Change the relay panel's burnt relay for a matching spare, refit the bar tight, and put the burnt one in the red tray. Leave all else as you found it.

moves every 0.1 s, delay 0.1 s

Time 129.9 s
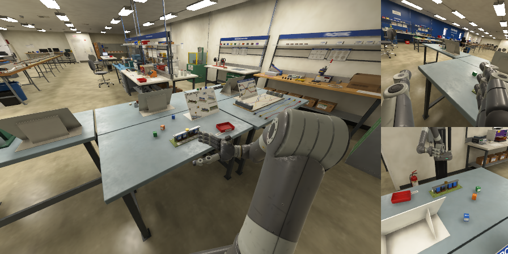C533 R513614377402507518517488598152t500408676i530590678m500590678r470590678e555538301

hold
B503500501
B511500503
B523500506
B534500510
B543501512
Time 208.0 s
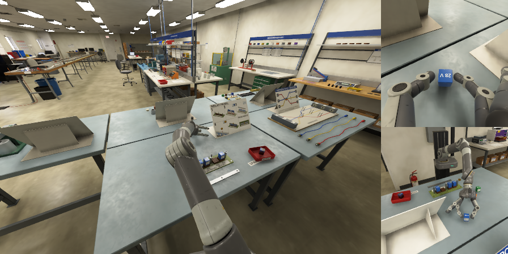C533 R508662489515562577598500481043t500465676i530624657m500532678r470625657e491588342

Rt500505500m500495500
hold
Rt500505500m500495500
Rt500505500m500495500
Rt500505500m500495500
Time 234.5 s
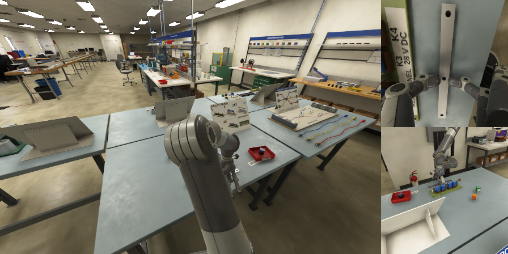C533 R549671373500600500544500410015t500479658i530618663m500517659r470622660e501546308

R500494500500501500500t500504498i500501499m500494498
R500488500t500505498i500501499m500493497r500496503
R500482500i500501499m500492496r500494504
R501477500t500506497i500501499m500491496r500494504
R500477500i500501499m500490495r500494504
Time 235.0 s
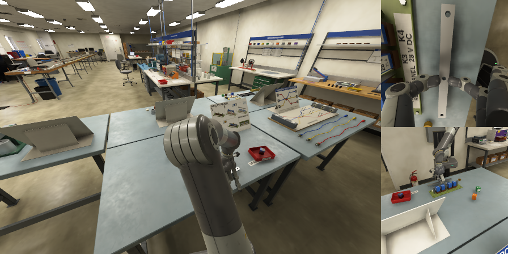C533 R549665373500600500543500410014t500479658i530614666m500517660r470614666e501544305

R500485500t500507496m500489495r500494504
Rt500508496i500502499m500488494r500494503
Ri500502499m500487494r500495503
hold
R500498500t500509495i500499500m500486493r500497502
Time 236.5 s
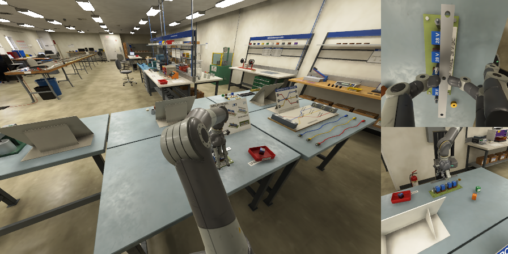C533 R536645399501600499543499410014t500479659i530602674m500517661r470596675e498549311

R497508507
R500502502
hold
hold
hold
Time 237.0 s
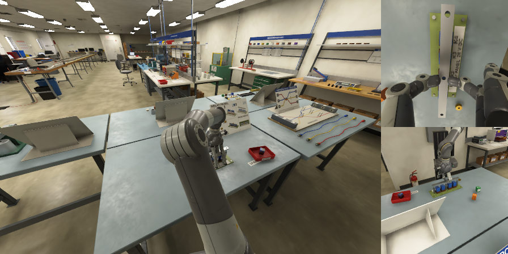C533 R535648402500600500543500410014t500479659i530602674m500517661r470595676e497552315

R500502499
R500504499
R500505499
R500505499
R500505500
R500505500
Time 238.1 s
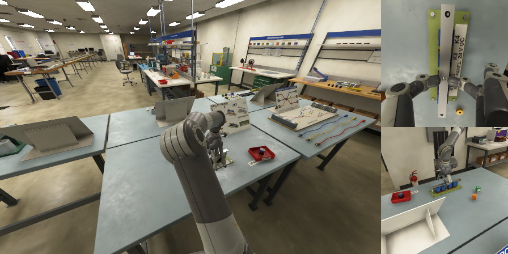C533 R535653402500600500543500410014t500479659i530602674m500517661r470595676e496554316

R500504500
R500502499
R500502499
hold
hold
R500500500
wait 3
R500501500t500508496i500504498m500489494
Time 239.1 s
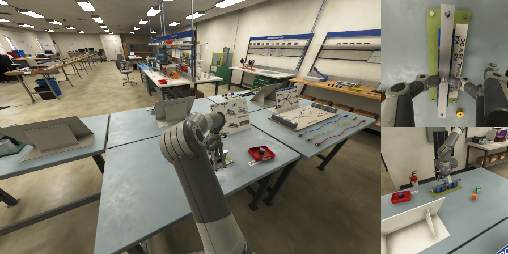C533 R535655402500600500543500410014t500479659i530602674m500517661r470595676e496554317

R500502500t500501499i500501500m500498499
Rt500499500m500501500
R500501499t500497500m500503500
R500492499t500496500m500504500
R498480497t500493500i500505497m500507500r500505497
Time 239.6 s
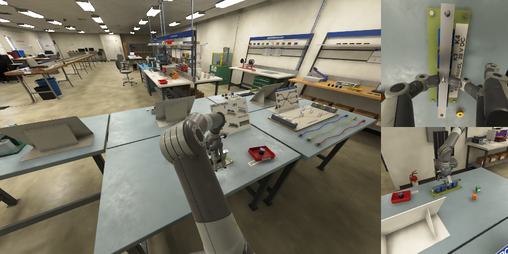C533 R535655402500600500543500410017t500478658i530601675m500518660r470595676e496554317

R489470490t500491500i500513491m500510500r500516491
R481467482i500518487r500520488
R480475480t500496500i500514490r500519488
R484488483r500515490
R491496491i500505496r500509493
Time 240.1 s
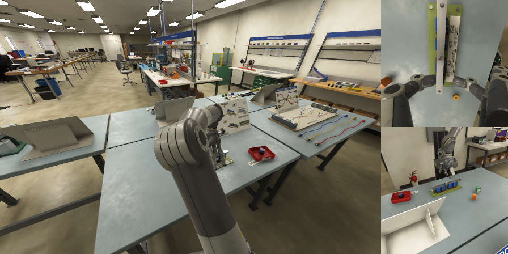C533 R528641395500600501543500410036t500469658i530615665m500528661r470617663e496547306

Ri500505495r500506495
Ri500505496
Ri500508493
Ri500505496
Rt500493507m500507506
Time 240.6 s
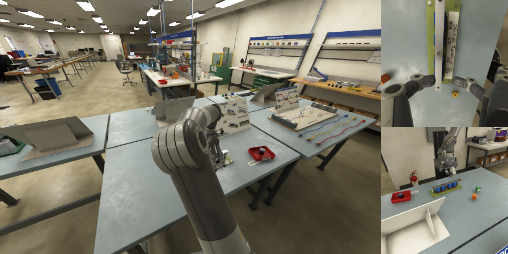C533 R527640393500600500543500410036t500469658i530622660m500529661r470624657e496545303

Rt500474518i500501499m500526517
Rt500456519m500547518
Rt500448511i500502498m500552510
Rt500466503m500535501
Rt500478497m500517498
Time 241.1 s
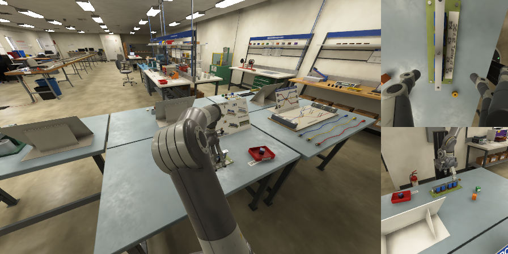C533 R527640393500600500543500410137t500421679i530624658m500582680r470624657e496545303

hold
hold
R499500498500494500500t500502499m500496500
R497500497500485500500t500511500m500487500
R495500495500475500500
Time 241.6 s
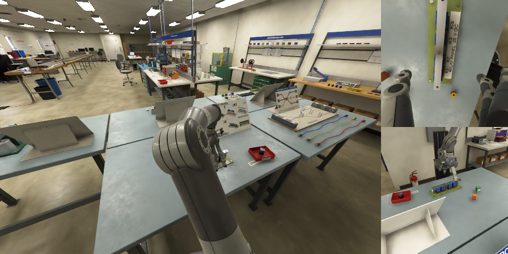C533 R526640392500600500549500413152t500410677i530625657m500588679r470624657e496545302

R494499493500467500500t500510499m500490499
R493499492500463500500t500508499m500490499
R493500492500461500500t500507499m500489499
R492500492500460500500t500506500m500488500
R492500492500460500500t500507499m500487500
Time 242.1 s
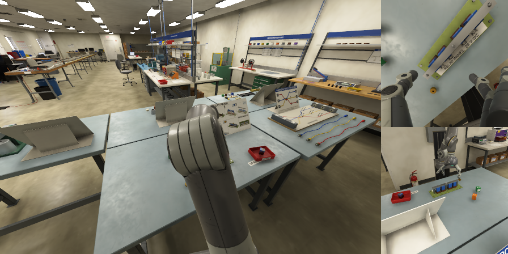C533 R522640389501600500593500462121t500425676i530625657m500568678r470624657e504539297

R492500492500460500500t500508500m500487501
R492499493500460500500t500508500m500487500
R493500492500460500500t500508500m500488500
R493500492500460500500t500509500m500488500
R492499492499460500500t500510500m500488500
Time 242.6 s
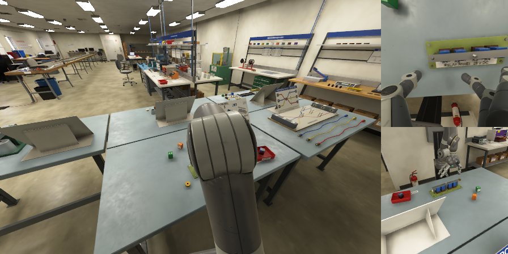C533 R518640384500600501592499539091t500435676i530625657m500550678r470624657e513535292

R492500492499460500500t500510500m500488500
R493500492500460500500t500510500m500489500
R493500492500460500500t500510500m500495500
R493500492499460500500t500511500m500496500
R492500492499460500500t500512500
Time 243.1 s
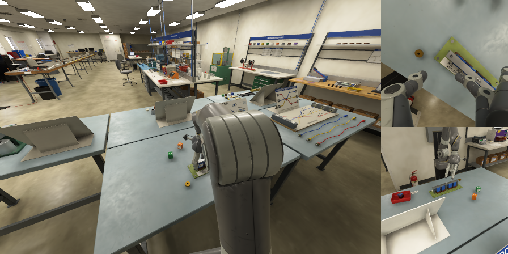C533 R514640380500600501538499592064t500448676i530625657m500535678r470624657e518533289

R492500492500460500500t500512500m500498500
R492499492500460500500t500507500
R492500492499460500500t500503499i500498502m500492498r500498501
R493500492499460500500t500503500i500500499m500499500r500501500
R493500492500460500500t500505499i500499501m500495499r500500501
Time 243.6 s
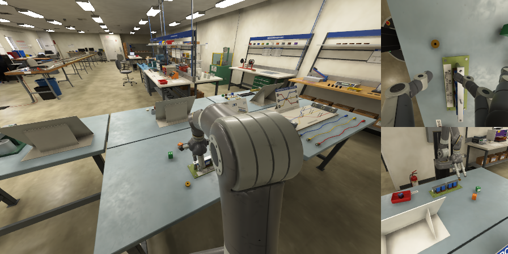C533 R510640376500600500462500593047t500460676i530624657m500530677r470623658e522532286

R492500492500460500500t500512498i500496504m500488497r500496503
R492500492500460500500t500501500i500501499m500501500r500501500
R492500493500460500500t500500501m500506502
R493500493500460500500t500498501i500504497
R493500492499460500500m500505501
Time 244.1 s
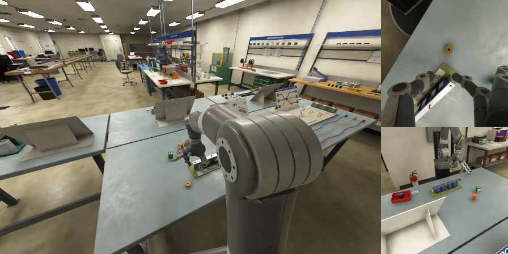C533 R505640371500600500408500539042t500465676i530621661m500530678r470623659e524531283

R492500492499460500500
R492500492500460500500i500501499
R493500492500460500500
R493500492500460500500
R492500493500460500500
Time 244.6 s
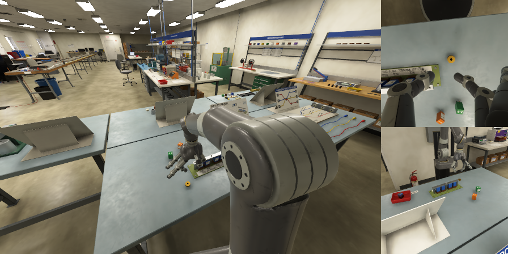C533 R501640367500600500407500464045t500465676i530625657m500533678r470624658e526530281

R492500492500460500500
R492502492500460500500
R493509492500461500500
R494527494500469500500
R496542496500479500500e485504515
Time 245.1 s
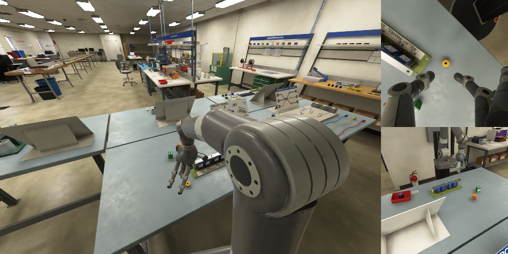C533 R497643363500600500457500410045t500465676i530625657m500533678r470624658e527530279

R498539499500490500500
R499526499500497500500
R501513499
hold
hold
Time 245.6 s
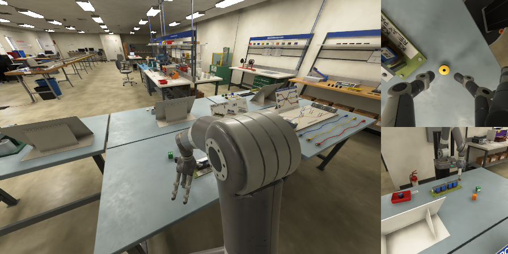C533 R496659362501600500470500404045t500465676i530624657m500533678r470624658e521532286

hold
R500506501t500502499m500497499r500501499
R500512501t500507498i500496503m500488497r500498501
R500516501t500502499i500499500m500496499r500501499
R500517500t500508498i500496503m500488497r500499501
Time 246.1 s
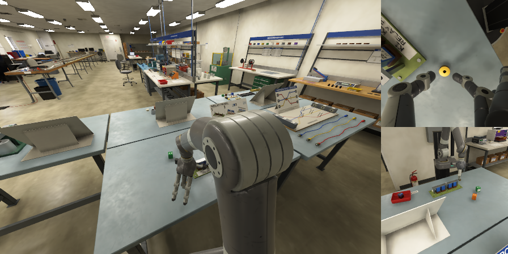C533 R496662362500600500470500405035t500468675i530622659m500527677r470621660e520532287

R501514500t500499501i500503498m500504501r500503497
R500509500m500505502r500504496
R500504500
Rr500503497
R500500500
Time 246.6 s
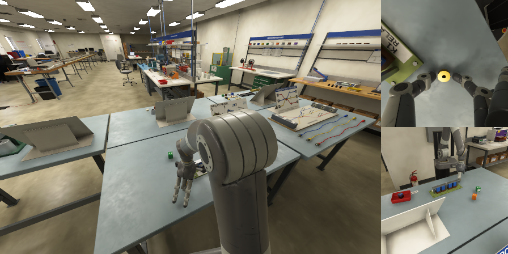C533 R496667362500600500470500405038t500468675i530625657m500530678r470620661e517534291

hold
Rt500503500m500496500r500505495
Rt500504500m500495500
Rm500495500
Rt500504500m500495500
Rt500504500m500495500
Rt500504501m500495500
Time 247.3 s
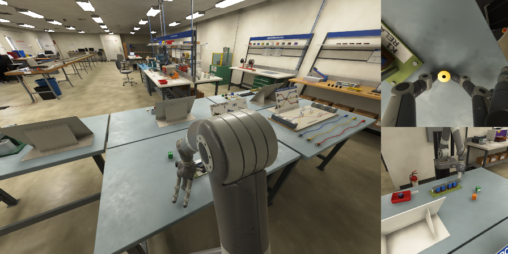C533 R496667362500600500470500405029t500472675i530625657m500524678r470619662e518534291

Rt500501501m500495500
Rt500502499m500495498r500505496
R500500500t500506498i500496503m500489496r500502498
R500497500t500511496i500492507m500483493r500497502
R500492500i500492506r500493506
R500485500t500512496i500492506m500483494r500493505
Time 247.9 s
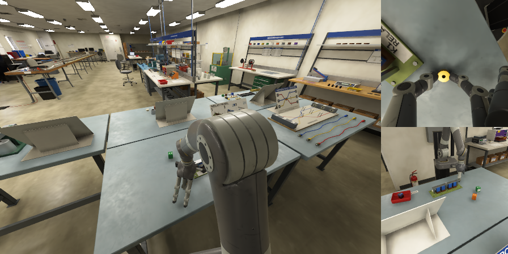C533 R496667362500600500470500405023t500474676i530621660m500520678r470618663e518533290

R500479500i500492506r500496503
R500478500i500492505r500496502
R500481500i500492505r500495503
R500489500i500492505
Ri500492505r500494504
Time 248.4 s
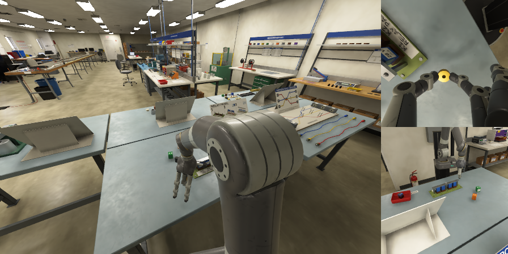C533 R496657362500600500470500405022t500475675i530608669m500520678r470608670e522531285

Ri500492505r500494503
hold
R500498500
R500491500r500496502
R501482501i500500499r500495502
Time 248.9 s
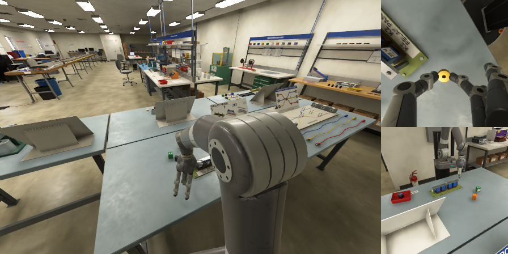C533 R496656362500600500470500405022t500475675i530599675m500520678r470601674e522531285

R508473508
R517468517
R527475528i500497501r500498501
R533487534
R526496527
